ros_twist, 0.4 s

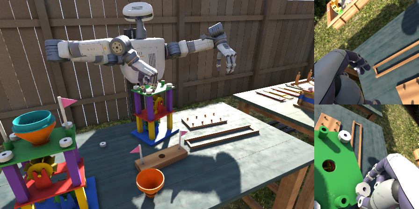R 521 -132 272, -1 0 -100, 44 90 -1, 12, tips 15 27 124, 15 64 125, 6 44 69, -10 40 61, -21 40 55. L 479 320 302, 0 0 -100, -100 0 0, 60, tips 15 -9 124, 24 -84 125, 6 -84 125, -10 -40 66, -22 -40 59. Base. Camera 1243 -389 529, -85 34 -40, 39 92 -4

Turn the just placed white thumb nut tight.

right_twist: {linear: {x: 0.000, y: 0.001, z: 0.000}, angular: {x: -0.01, y: 0.00, z: -1.60}}
right_gripper: {position: 0.000}
right_thumb: {thumb_x: 0.000, thumb_y: 0.000, thumb_z: 0.000}
right_index: {index_x: 0.000, index_y: 0.000, index_z: 0.000}
right_middle: {middle_x: 0.000, middle_y: 0.000, middle_z: -0.008}
right_ring: {ring_x: 0.000, ring_y: 0.003, ring_z: -0.005}
right_little: {little_x: -0.002, little_y: 0.001, little_z: -0.005}
left_twist: {linear: {x: 0.000, y: 0.000, z: 0.000}, angular: {x: 0.00, y: 0.00, z: 0.00}}
left_gripper: {position: 0.060}
left_thumb: {thumb_x: 0.000, thumb_y: 0.000, thumb_z: 0.000}
left_index: {index_x: 0.000, index_y: 0.000, index_z: 0.000}
left_middle: {middle_x: 0.000, middle_y: 0.000, middle_z: 0.000}
left_ring: {ring_x: 0.000, ring_y: 0.000, ring_z: 0.000}
left_little: {little_x: 0.000, little_y: 0.000, little_z: 0.000}
cmd_vel: {linear: {x: 0.000, y: 0.000}, angular: {z: 0.000}}
